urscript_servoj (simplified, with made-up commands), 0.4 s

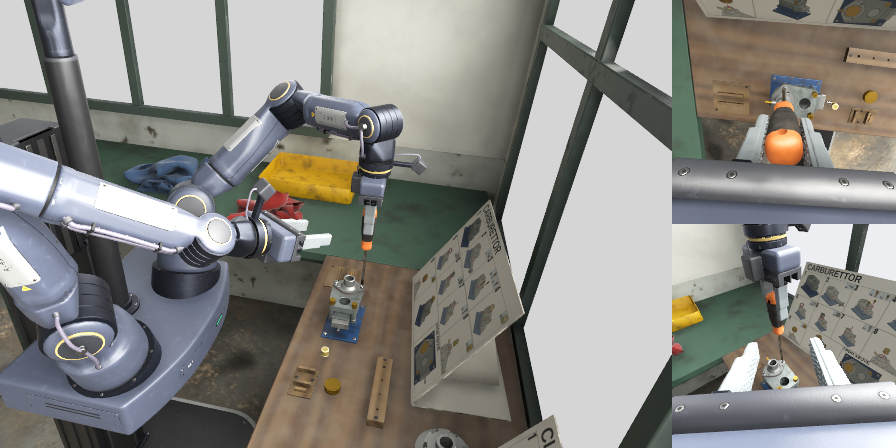R joints -38 1 -13 131 107 21 45, 400 23 313, 55 78 -30, 82 -57 0, 54. L joints 26 39 68 80 129 -98 -138, 489 178 258, 0 0 -100, 2 -100 0, 33. Torso joints 454. Base. Camera 564 -691 757, -14 85 -50, 98 20 5
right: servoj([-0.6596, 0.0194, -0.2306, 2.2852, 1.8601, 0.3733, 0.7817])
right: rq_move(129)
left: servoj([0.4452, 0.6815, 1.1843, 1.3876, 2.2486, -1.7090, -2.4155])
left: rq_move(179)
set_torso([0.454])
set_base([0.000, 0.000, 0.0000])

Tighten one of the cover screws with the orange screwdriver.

right: servoj([-0.6594, 0.0199, -0.2309, 2.2854, 1.8610, 0.3737, 0.7807])
left: servoj([0.3794, 0.5888, 1.0040, 1.3943, 2.3648, -1.6270, -1.5202])
left: rq_move(255)
set_base([0.000, 0.000, -0.0001])
